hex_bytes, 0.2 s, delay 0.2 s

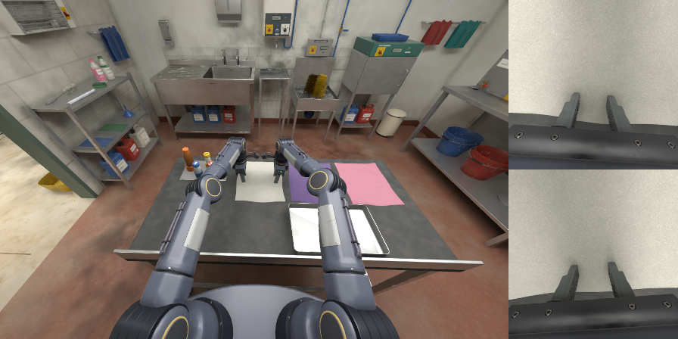R 119 695 635, -10 99 0, 3 0 100, 43. L -58 695 641, 10 99 0, -3 0 -100, 39. Base. Head 0 45. Camera 709, 0 70 71, 100 0 0

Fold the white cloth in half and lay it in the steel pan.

8007FA800800800800BD88007F77FF8037EF7FFBD1800800800800800
